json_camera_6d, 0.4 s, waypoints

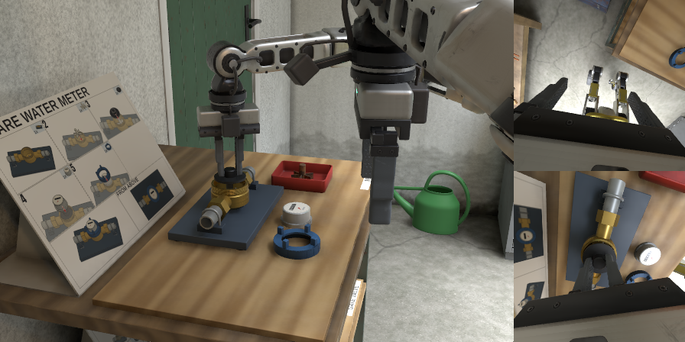R -52 -5 1131, 1 93 37, 98 -8 16, 23. L 127 18 637, 1 93 37, 10 -37 92, 110. Base. Camera 526, -1 -93 -37
{"right": {"position": [-0.052, -0.005, 1.131], "rotation": [-0.175, -0.357, 0.917, 0.984, -0.076, 0.158], "gripper": 0.023}, "left": {"position": [0.127, 0.018, 0.637], "rotation": [-0.995, -0.025, 0.099, 0.101, -0.370, 0.924], "gripper": 0.110}, "base": [0.000, 0.000, 0.000]}

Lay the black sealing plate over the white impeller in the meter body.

{"right": {"position": [-0.052, 0.006, 1.135], "rotation": [-0.175, -0.357, 0.917, 0.985, -0.076, 0.158], "gripper": 0.000}, "left": {"position": [0.127, 0.018, 0.637], "rotation": [-0.995, -0.026, 0.099, 0.101, -0.369, 0.924], "gripper": 0.110}, "base": [0.000, 0.000, 0.000]}
